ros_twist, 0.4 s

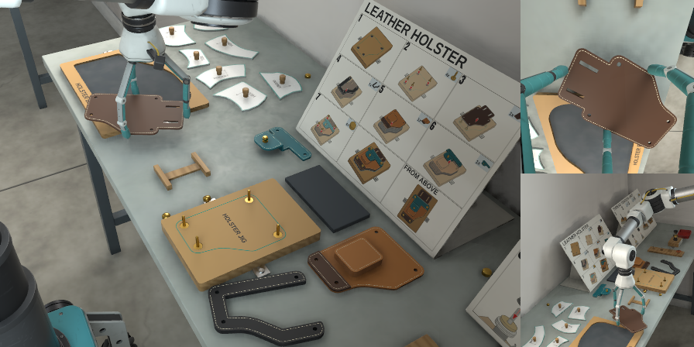R 393 183 49, 0 9 -100, -89 45 4, 138, tips 0 -74 200, 66 38 199, -66 38 200. Base. Camera 133 -782 704, 36 67 -64, 88 -47 0

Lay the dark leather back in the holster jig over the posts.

twist: {linear: {x: 0.037, y: -0.190, z: 0.036}, angular: {x: -0.06, y: -0.04, z: 0.27}}
gripper: {position: 0.123}
thumb: {thumb_x: 0.000, thumb_y: 0.000, thumb_z: 0.000}
index: {index_x: 0.000, index_y: 0.000, index_z: 0.000}
middle: {middle_x: 0.000, middle_y: 0.000, middle_z: 0.000}
cmd_vel: {linear: {x: 0.000, y: 0.000}, angular: {z: 0.000}}
